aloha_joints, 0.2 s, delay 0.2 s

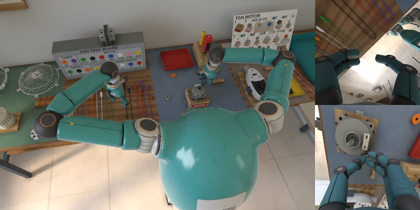R joints 91 61 -68 120 85 -86 64, 426 -135 129, 10 4 -99, 96 25 10, 0, tips 0 -11 145, 12 9 147, -12 4 146. L joints 84 109 -61 134 -71 84 -93, 317 345 202, -1 0 -100, -76 -65 1, 32, tips 0 25 130, 12 -24 131, -12 -24 131. Torso joints 454. Base. Camera -254 233 1068, 52 -7 -85, -15 -99 -1
[1.470, 1.908, -1.062, 2.336, -1.244, 1.466, -1.624, 0.25, 0.000, 0.025, 0.130, 0.012, -0.024, 0.131, -0.012, -0.024, 0.131, 1.582, 1.072, -1.193, 2.091, 1.491, -1.495, 1.114, 0.00, 0.000, -0.011, 0.145, 0.012, 0.009, 0.147, -0.012, 0.004, 0.146, 0.454, 0.000, 0.000, 0.000]

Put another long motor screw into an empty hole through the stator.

[1.470, 1.908, -1.062, 2.336, -1.244, 1.466, -1.624, 0.25, 0.000, 0.025, 0.129, 0.012, -0.024, 0.131, -0.012, -0.024, 0.131, 1.557, 1.072, -1.202, 2.097, 1.458, -1.473, 1.115, 0.00, 0.000, -0.009, 0.145, 0.012, 0.005, 0.146, -0.012, 0.005, 0.147, 0.454, 0.000, 0.000, 0.000]
